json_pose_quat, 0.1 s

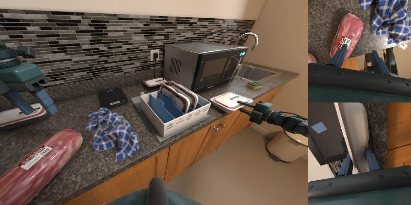R 605 -488 949, 86 49 -17, -15 -9 -98, 31. L 329 328 1136, 1 0 -100, 0 -100 0, 59. Base. Head 1 37. Camera 117 1 1324, 80 2 -60, 2 -100 0
{"right": {"position": [0.605, -0.488, 0.949], "rotation": [0.554, -0.664, 0.382, -0.327], "gripper": 0.031}, "left": {"position": [0.329, 0.328, 1.136], "rotation": [0.002, 1.000, -0.001, 0.004], "gripper": 0.059}, "base": [0.000, 0.000, 0.000], "head": [0.023, 0.638]}

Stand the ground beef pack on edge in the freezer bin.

{"right": {"position": [0.608, -0.486, 0.959], "rotation": [0.534, -0.680, 0.393, -0.314], "gripper": 0.026}, "left": {"position": [0.328, 0.328, 1.136]}, "head": [0.022, 0.636]}
